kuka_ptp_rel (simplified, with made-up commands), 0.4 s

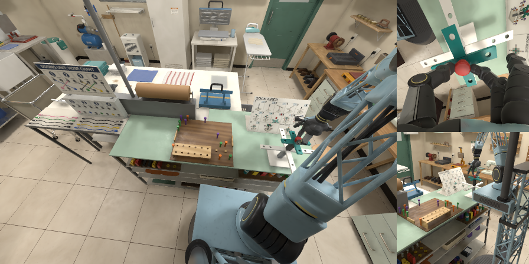R joints 31 26 -3 115 2 39 -15, 551 -317 1167, 1 0 -100, 94 -33 1, 29, tips 0 -28 175, 30 99 175, 0 24 177, -30 99 175. Torso joints 705. Base. Camera 12 215 1847, 58 10 -81, 16 -99 0

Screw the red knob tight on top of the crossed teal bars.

PTP_REL {A1 -7.82, A2 0.49, A3 -9.80, A4 0.13, A5 7.42, A6 0.15, A7 33.98}
GRIP(14.1)
